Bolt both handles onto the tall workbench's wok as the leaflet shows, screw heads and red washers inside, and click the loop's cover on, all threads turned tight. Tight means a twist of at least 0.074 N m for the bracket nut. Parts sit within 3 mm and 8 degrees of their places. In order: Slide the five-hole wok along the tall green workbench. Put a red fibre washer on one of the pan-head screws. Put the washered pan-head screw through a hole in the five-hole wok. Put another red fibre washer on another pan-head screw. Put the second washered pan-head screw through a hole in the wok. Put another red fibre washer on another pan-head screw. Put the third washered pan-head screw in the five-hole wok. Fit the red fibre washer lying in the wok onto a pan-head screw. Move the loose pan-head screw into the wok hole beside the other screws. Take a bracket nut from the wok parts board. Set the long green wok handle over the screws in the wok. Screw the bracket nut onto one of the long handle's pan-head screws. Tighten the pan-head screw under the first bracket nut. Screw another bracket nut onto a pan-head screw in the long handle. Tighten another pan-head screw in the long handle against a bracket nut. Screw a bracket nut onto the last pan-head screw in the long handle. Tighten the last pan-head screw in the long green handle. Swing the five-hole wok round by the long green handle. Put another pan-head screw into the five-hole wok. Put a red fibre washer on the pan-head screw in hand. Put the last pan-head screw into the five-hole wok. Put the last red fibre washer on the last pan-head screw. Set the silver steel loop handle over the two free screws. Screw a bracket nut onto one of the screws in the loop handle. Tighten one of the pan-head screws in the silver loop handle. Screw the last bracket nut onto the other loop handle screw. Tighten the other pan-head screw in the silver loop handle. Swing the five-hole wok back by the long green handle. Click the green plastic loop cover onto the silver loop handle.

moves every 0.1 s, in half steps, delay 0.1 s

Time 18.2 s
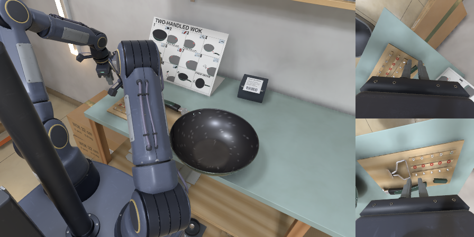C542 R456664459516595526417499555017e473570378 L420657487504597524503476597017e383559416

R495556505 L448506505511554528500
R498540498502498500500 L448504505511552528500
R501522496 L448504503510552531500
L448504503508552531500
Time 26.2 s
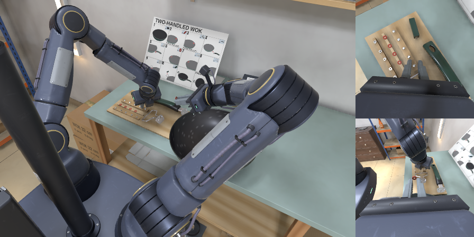C542 R495636425425549545552500586010e539563333 L459677467480587545592500540017e416570430

L500506498
L500504500
L498504498
hold
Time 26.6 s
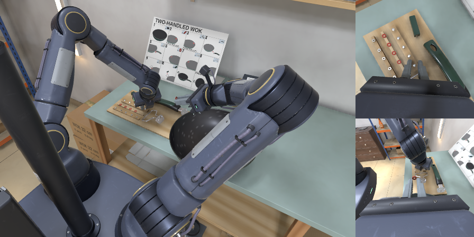C542 R495636425425549545552500586010e539563333 L459678467480587545592500540017e417570430

L498502498
hold
L498502498500500500496
hold
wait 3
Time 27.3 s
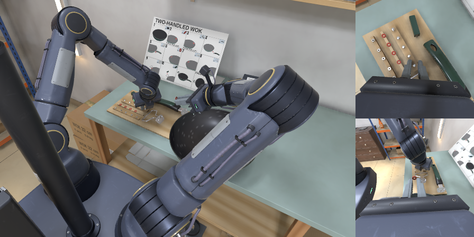C542 R495636425425549545552500586010e539563333 L459678467480587545592500540017e417571430

L498502498500500500497
hold
L498502498500500500497
hold
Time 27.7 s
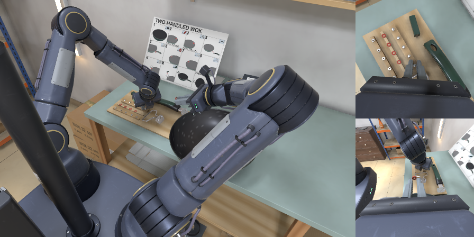C542 R495636425425549545552500586010e539563333 L459678467480587545592500540010e417571430

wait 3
L500494498
L500484498
L500470500
L500458498500500498500
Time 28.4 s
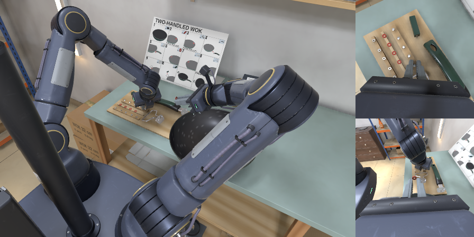C542 R495636425425549545552500586010e539563333 L459677467480587545592500540008e417570430

L501448494497498494500
L504444489492496487500
L512452477481494475500
L519464468471490465500
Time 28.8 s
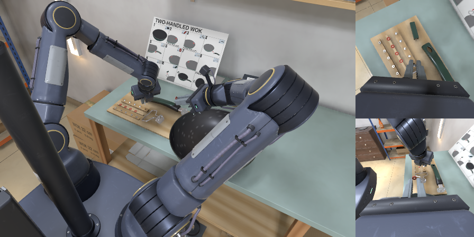C542 R495636425425549545552500586010e539563333 L460668466484589542591497541008e411565426

L524470463466488455500
L525472461463486454500
L525472459461486454500
L527470457459486454500
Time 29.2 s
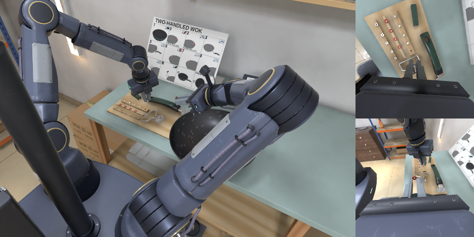C542 R495636425425549545552500586010e539563333 L464661460508597522584482550008e398562423

L527468459457486455500e435522512
L525468459456488457500
L525468459454488459500
L525466459454488459500
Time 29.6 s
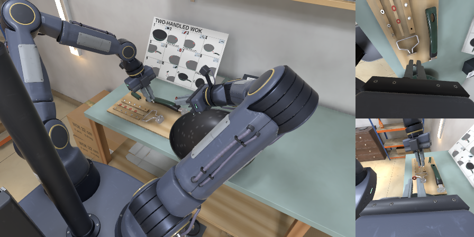C542 R495636425425549545552500586010e539563333 L470655451537593495572474565008e384565424

L525464459452490462500
L523462459452490462500
L523460459451492462500
L521462460451492464500
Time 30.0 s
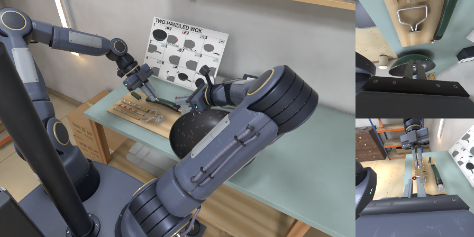C542 R495636425425549545552500586010e539563333 L475648443562573472560480578008e374573429

L522462462451494466500
L522462462454496468500
L524466465463498474500
L529474468474500482500
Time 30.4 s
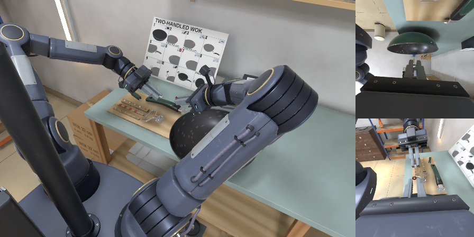C542 R495636425425549545552500586010e539563333 L480640436578544455552494585008e365587435

L534482472486500492500
L536488473
L531490478500500498500
L521494484
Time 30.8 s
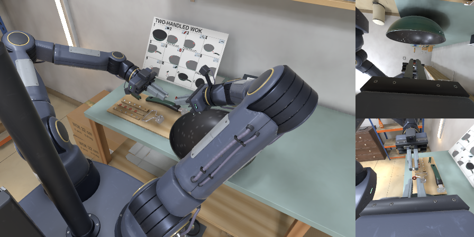C542 R495636425425549545552500586010e539563333 L486636430581531451552500586008e367593439

L508496490
hold
hold
hold
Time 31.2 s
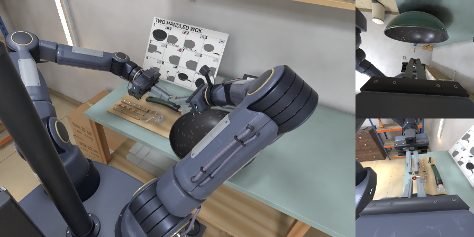C542 R495636425425549545552500586010e539563333 L489635428581531451552500586008e369593440

R496498499
R492498501
R488496502
R488496500
R492498499
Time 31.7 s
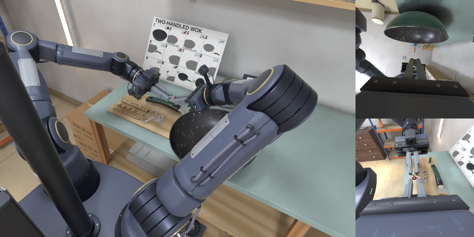C542 R494635425425549545552500586010e539563333 L489635428581531451552500586008e369593440

R496498499
R498500500
hold
R498500500
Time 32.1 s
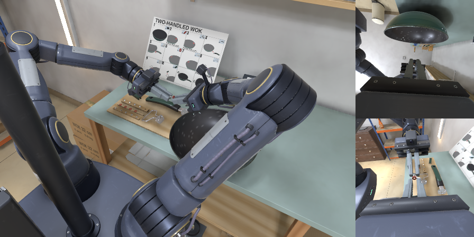C542 R493635426425549545552500586010e539563334 L489635428581531451552500586008e369593440

hold
R496498499
hold
hold
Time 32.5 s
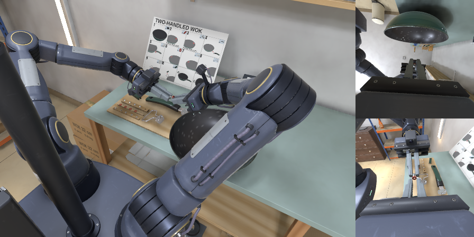C542 R493635426425549545552500586010e539563334 L489635428581531451552500586008e369593440

R498500498
hold
R498500498
R498500498
R498500500
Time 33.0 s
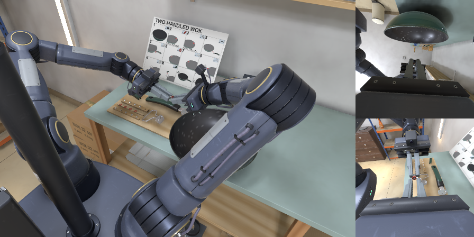C542 R492635426425549545552500586010e539563334 L489635428581531451552500586008e369593440

R496498501
R496500501
R494500501
R494500501
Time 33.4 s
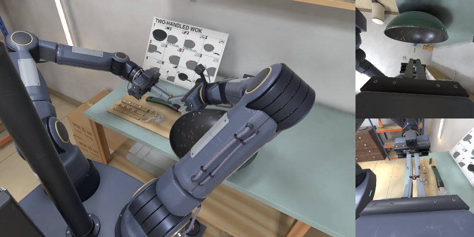C542 R492636426425549545552500586010e539563335 L489635428581531451552500586008e369593440

R494500501
R494500501
hold
hold
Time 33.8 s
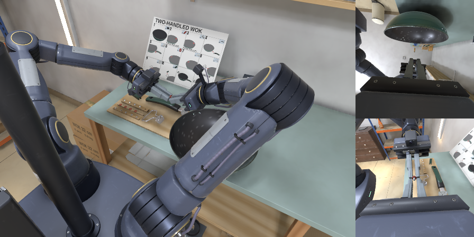C542 R490636427425549545552500586010e539563335 L489635428581531451552500586008e369593440

hold
R498498498500500500507
hold
hold
hold
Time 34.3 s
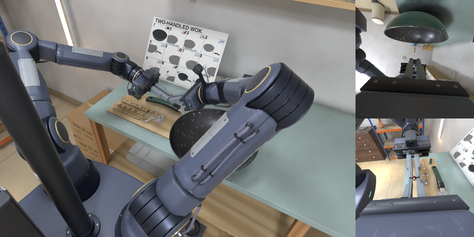C542 R490636427425549545552500586010e539563335 L489635428581531451552500586008e369593440

hold
R500500498
hold
hold
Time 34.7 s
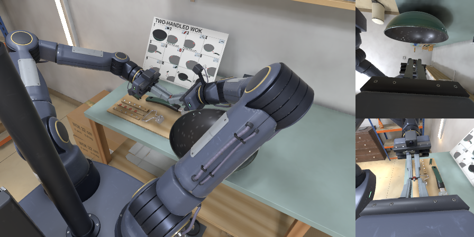C542 R490636427425549545552500586017e539563336 L489635428581531451552500586008e369593440

hold
hold
R507496493
R516494487
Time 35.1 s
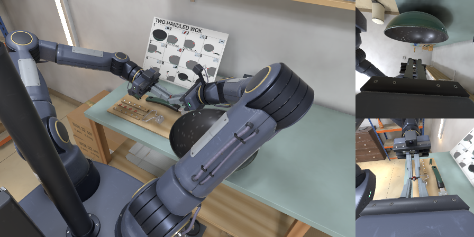C542 R490636427425549545552500586017e539563336 L489635428581531451552500586008e369593440

R525494481
R532494476501500496500
R549500465506496487500
R563510452512490476500 L503500495500502502500
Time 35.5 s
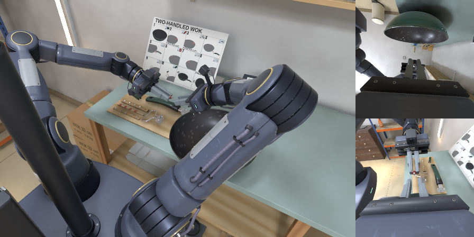C542 R496635423426550545551498586017e538562332 L489635428581531451552500586008e369593440

R580520439516484465500 L520506476503506504500
R591526431519480456500 L539512454507514507500
R595528428518478452500 L557518433512520508500
R596528426515474450500 L567522423512524510500
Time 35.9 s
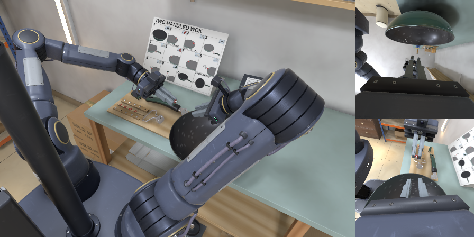C542 R513639411436563544538476589017e536559323 L495637423577535446557499582008e374592442

R596528426514472451500 L570522416512526510500
R599528427514472453500 L570522416510528508500
R600528425512470451500 L572522414509530506500
R600528425510470452500 L572522416507530507500
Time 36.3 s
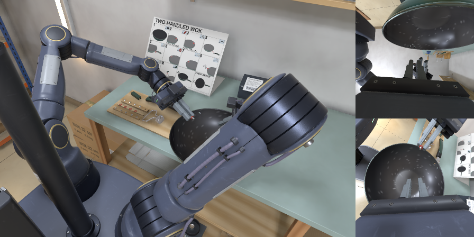C542 R534645397452577541509458590017e532556316 L509642406563544436572498569008e395590445

R598526425508468452500 L572522416505530507500
R599526427506468454500 L571522418505530505500
R597524428504466455500 L571520418503530504500
R597524428502466455500 L567520419503528504500
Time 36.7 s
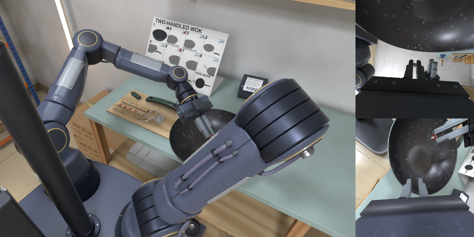C542 R555651382470588537474455585017e530555311 L525647389545549425586499551008e421594444

R596524426500464453500 L560520426505526503500
R596524426498464456500e509508482 L548522439509522504500
R598522425496464454500 L531524456520514509500
R597522428494464456500 L514526475530504511500
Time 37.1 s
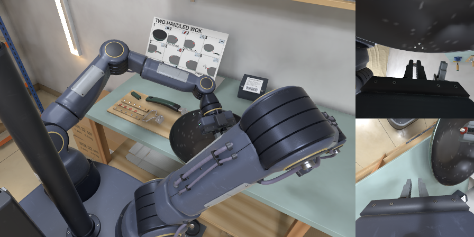C542 R575656367490594533441468574017e530556308 L537652375530554421594500535008e444599436

R597520428492464457500 L503524485534500510500
R589520431489466461500 L500526490534500510500
R573516444490472467500 L501522492530500509500
R548510463492482477500 L501512496521500506500
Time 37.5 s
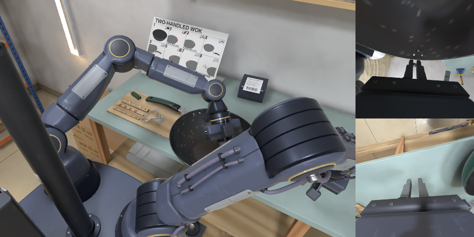C542 R595661353510596528418492557017e534558305 L539657372523573436594500534008e451591426

R525504479496490487500 L498506498513500504500
hold
hold
hold
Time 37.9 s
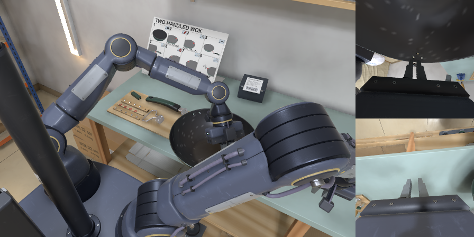C542 R600662349516595526414500552017e535559304 L539659372522578441594500534008e453587422

hold
hold
R496496501 L496498501
R496496503
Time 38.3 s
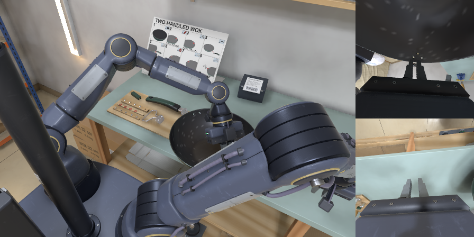C542 R600662349516595526415500552017e535559304 L539659372522578441594500534008e453587422

hold
hold
hold
L494508501
